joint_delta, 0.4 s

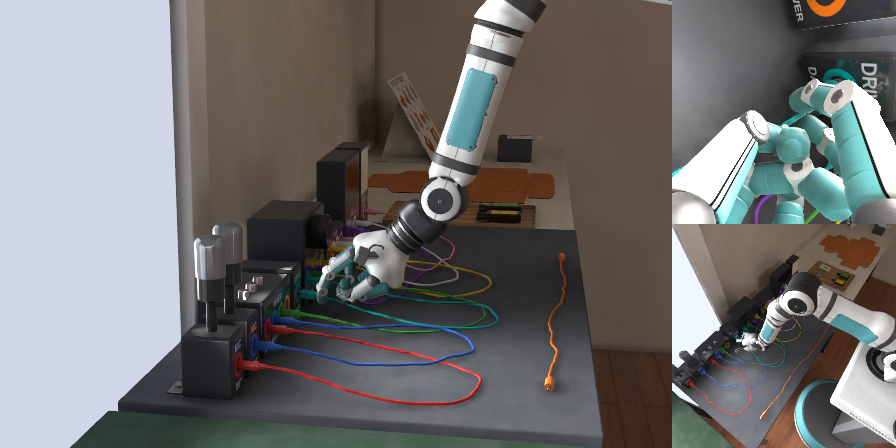R joints -13 67 96 19 -29 64, 722 110 27, 71 0 -71, 22 -95 22, 23, tips 0 17 120, 20 -6 146, 12 17 147, 16 -14 98, 23 8 76. Torso joints 813. Base. Camera 407 1730 519, 18 -96 -21, -98 -19 0

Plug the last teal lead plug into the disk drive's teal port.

R501502490502503496507t500511481i500500501m500500500r497496496l497499518 B500500500
